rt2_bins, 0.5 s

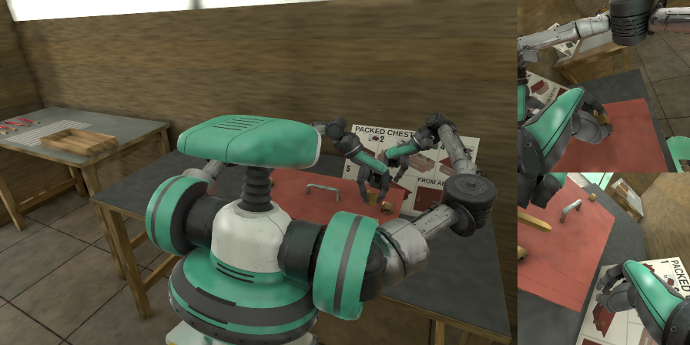R 627 -220 965, 0 0 -100, 8 100 0, 4, tips 15 38 124, 23 56 125, 6 56 125, -10 40 66, -22 39 60. L 412 -191 1004, -24 -8 -97, -34 94 0, 8, tips 15 -31 124, 15 -63 126, 7 -45 63, -10 -43 56, -22 -42 51. Base. Camera -386 -288 1499, 77 44 -47, 47 -88 -6

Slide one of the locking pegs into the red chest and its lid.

0 128 128 128 128 128 128 245 128 128 128 128 128 128 128 128 128 128 128 128 128 128 128 99 101 108 127 128 69 255 128 128 128 128 128 128 128 128 128 128 128 128 128 128 128 128 128 128
